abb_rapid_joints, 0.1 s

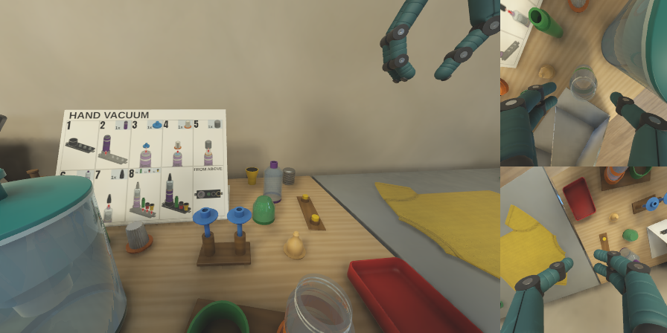R joints 112 80 -80 102 111 -96 -22, 449 -282 1108, 1 0 -100, 36 93 0, 30, tips 0 -24 145, 12 23 147, -12 23 147. L joints 97 90 -95 121 -85 70 -99, 385 330 926, 1 1 -100, -85 -53 -1, 79, tips 0 49 145, 12 -48 147, -12 -48 147. Torso joints 471. Base. Head -5 21. Camera 200 -9 1062, 93 -9 -35, -10 -100 0
T_ROB_R: MoveAbsJ [111.6,80.1,-80.5,101.6,110.9,-95.5,-22.5], vmax, fine, tool0;
T_ROB_R: g_MoveTo 29.8;
T_ROB_R: Set_thumb [0.0,-24.0,145.4];
T_ROB_R: Set_index [11.5,22.9,146.8];
T_ROB_R: Set_middle [-11.5,22.9,146.8];
T_ROB_L: MoveAbsJ [96.8,90.3,-95.1,121.1,-85.4,70.4,-98.8], vmax, fine, tool0;
T_ROB_L: g_MoveTo 79.4;
T_ROB_L: Set_thumb [0.0,48.7,145.4];
T_ROB_L: Set_index [11.5,-47.8,146.6];
T_ROB_L: Set_middle [-11.5,-47.9,146.7];
Set_torso [471.4];
Set_base [0.0,0.0,0.0];
Set_head [-5.5,20.7];

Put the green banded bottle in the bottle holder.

T_ROB_R: g_MoveTo 29.9;
T_ROB_R: Set_thumb [0.0,-24.3,145.5];
T_ROB_R: Set_index [11.5,23.1,147.0];
T_ROB_R: Set_middle [-11.5,23.1,147.0];
T_ROB_L: MoveAbsJ [96.1,90.1,-95.3,121.2,-86.1,69.7,-98.6], vmax, fine, tool0;
T_ROB_L: g_MoveTo 79.5;
T_ROB_L: Set_thumb [0.0,49.4,145.3];
T_ROB_L: Set_index [11.5,-47.7,146.4];
T_ROB_L: Set_middle [-11.5,-48.2,146.7];
Set_base [0.0,0.1,0.0];
